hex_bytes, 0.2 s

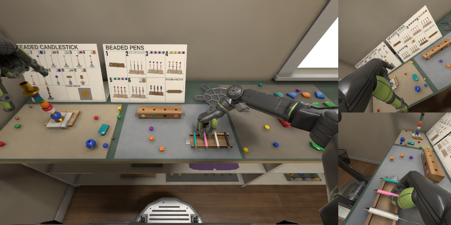R 163 541 313, -4 86 -51, -100 0 8, 0, tips 15 37 125, 16 57 125, 6 44 73, -10 40 64, -21 39 58. L -318 198 241, 0 100 0, 0 0 -100, 72, tips 15 12 123, 16 -105 124, 6 -44 75, -10 -40 67, -21 -39 60. Base. Head 0 50. Camera 565, 0 77 64, 100 0 0

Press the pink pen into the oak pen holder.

800800800800800800FFF80382E7DD8117C97D68008017EC8008077EB8008147F8800800800800800800401800800800800800800800800800800800800800800800800800800800800
